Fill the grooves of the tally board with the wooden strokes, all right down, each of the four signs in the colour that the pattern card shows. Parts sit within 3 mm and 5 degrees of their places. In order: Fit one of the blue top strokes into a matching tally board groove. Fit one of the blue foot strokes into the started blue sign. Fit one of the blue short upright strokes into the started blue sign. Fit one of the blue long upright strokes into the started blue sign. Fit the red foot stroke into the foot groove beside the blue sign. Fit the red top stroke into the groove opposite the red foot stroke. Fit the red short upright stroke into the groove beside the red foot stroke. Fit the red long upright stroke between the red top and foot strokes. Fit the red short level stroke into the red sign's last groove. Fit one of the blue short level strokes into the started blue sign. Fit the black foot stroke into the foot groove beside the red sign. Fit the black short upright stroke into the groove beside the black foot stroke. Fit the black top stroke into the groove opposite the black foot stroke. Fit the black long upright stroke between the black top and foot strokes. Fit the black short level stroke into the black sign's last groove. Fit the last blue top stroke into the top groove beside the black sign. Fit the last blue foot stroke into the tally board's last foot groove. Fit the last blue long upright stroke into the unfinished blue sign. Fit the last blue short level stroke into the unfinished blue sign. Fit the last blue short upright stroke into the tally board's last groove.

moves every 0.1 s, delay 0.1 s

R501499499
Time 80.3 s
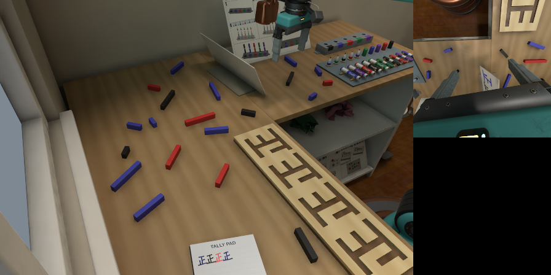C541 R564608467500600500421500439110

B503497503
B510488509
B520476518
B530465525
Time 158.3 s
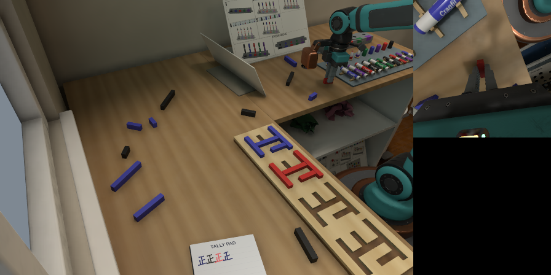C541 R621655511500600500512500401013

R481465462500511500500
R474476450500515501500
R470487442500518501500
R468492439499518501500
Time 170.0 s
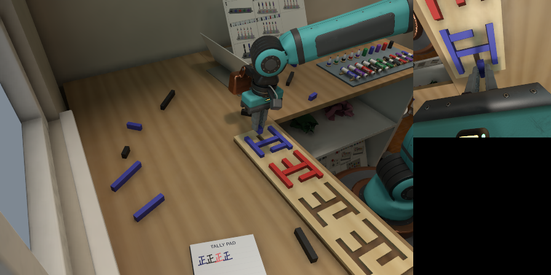C541 R540648426499600500411500455013

hold
R503500500
hold
hold
hold
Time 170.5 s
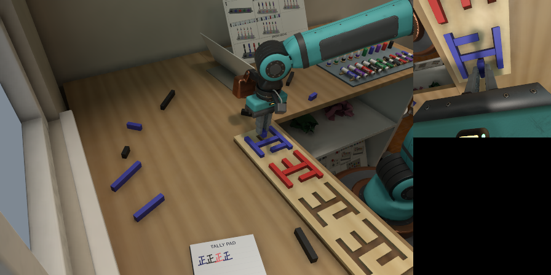C541 R542650425500600500411500455013

R501501500
R502504500
R502509500
R501513500
R501514500
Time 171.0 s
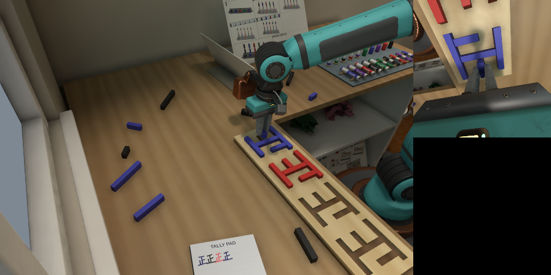C541 R542652425500600500411500455013

R501514500
hold
R501504500
hold
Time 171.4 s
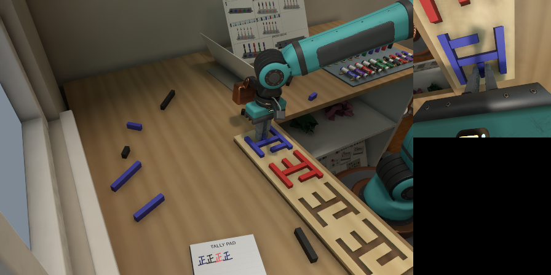C541 R542656425500600500411500455013

hold
R501499500500501500517
hold
hold
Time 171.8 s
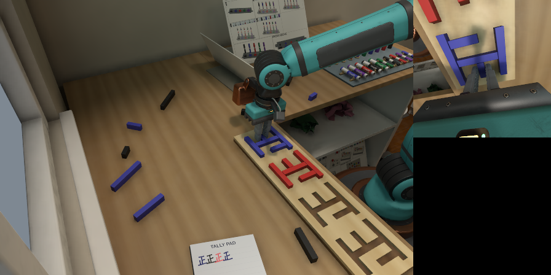C541 R542656425500600500410500456030

hold
R501497500
R501488501
R498477503
R487468511500504500500
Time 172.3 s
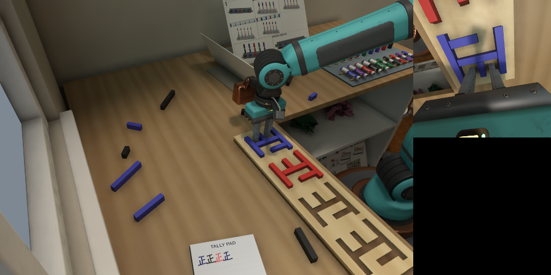C541 R542655425500600500410500456030

R473466520500508500500
R459474530500512500500
R451483536500514500500
R446490540500515500500
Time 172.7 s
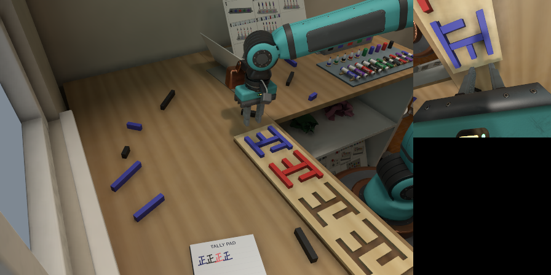C541 R533645432500600500407500464030

R445493541500515500500
R444495541500515500500
R444496541501515500500
R444497541501516500500
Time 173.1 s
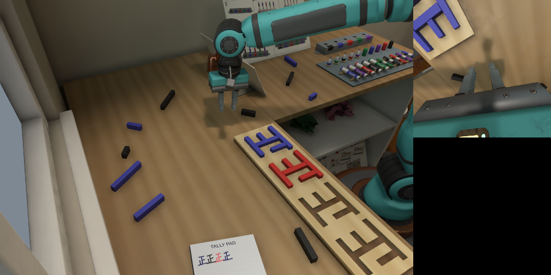C541 R512643448501600499401500483030

R445499541501516501500
R445500542500516501500
R445501542500516501500
R444502541500516500500
